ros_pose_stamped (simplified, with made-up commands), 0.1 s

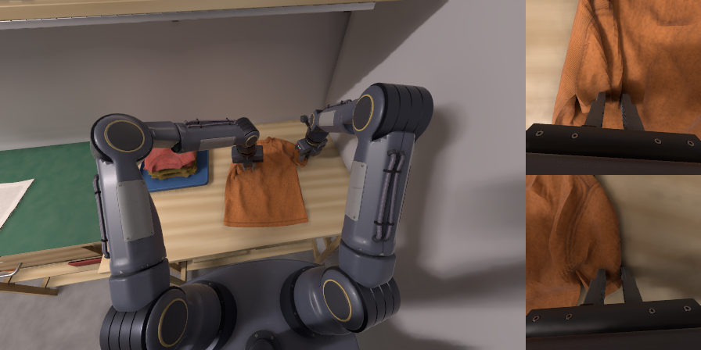R 567 -248 816, 17 7 -98, 35 -94 0, 22. L 538 -12 822, 17 -1 -98, -7 -100 0, 22. Base. Head -7 54. Camera 45 -9 1451, 58 -7 -81, -12 -99 0
right_pose: {position: {x: 0.5668, y: -0.2477, z: 0.8157}, orientation: {x: -0.980, y: -0.178, z: -0.090, w: 0.018}}
right_gripper: {position: 0.0217}
left_pose: {position: {x: 0.5377, y: -0.0122, z: 0.8220}, orientation: {x: 0.995, y: -0.035, z: 0.088, w: 0.003}}
left_gripper: {position: 0.0225}
base: {forward: 0.0000, left: 0.0000, turn_left: 0.000}
head: {pan: -0.119, tilt: 0.949}

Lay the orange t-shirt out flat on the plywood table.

right_pose: {position: {x: 0.5655, y: -0.2457, z: 0.8138}, orientation: {x: -0.980, y: -0.178, z: -0.088, w: 0.015}}
right_gripper: {position: 0.0167}
left_pose: {position: {x: 0.5380, y: -0.0145, z: 0.8213}, orientation: {x: 0.996, y: -0.035, z: 0.087, w: 0.003}}
left_gripper: {position: 0.0165}
base: {forward: 0.0001, left: 0.0000, turn_left: 0.000}
